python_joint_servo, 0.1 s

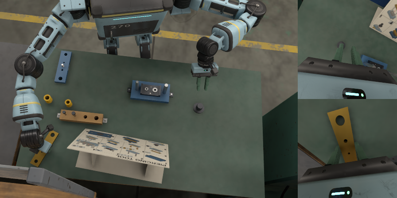R joints 92 46 -81 49 -97 80 -142, 586 -494 876, 0 -1 -100, 58 81 0, 44. L joints 105 70 -80 134 -116 78 61, 460 281 1066, 57 -6 -82, -9 -100 0, 25. Torso joints 468. Base. Camera 931 -120 2349, -33 11 -94, 16 99 5
right.servo_j([1.603, 0.810, -1.410, 0.849, -1.694, 1.399, -2.484])
right.gripper.move(0.044)
left.servo_j([1.834, 1.223, -1.393, 2.346, -2.026, 1.358, 1.064])
left.gripper.move(0.025)
torso.move(0.468)
base.move(0.000, 0.000, 0.000)

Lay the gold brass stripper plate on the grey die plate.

right.servo_j([1.612, 0.817, -1.409, 0.863, -1.694, 1.410, -2.479])
right.gripper.move(0.034)
